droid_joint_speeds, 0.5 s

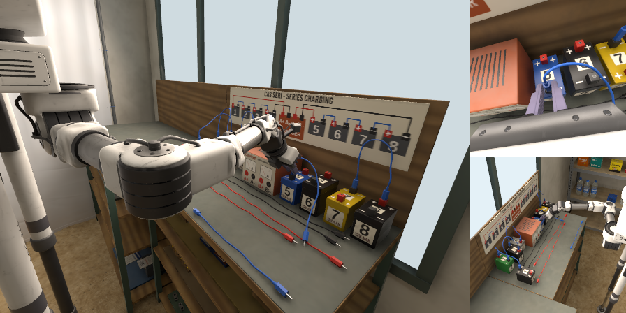R joints 82 89 -88 109 67 -52 33, 820 -218 128, 71 1 -71, 2 -100 0, 16. Torso joints 658. Base. Camera 236 -636 410, 59 74 -33, 79 -61 4

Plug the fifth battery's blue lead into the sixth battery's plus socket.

[0.04, 0.04, 0.02, 0.04, 0.06, -0.01, -0.02, 0.77, 0.001, 0.000, 0.000, 0.000]
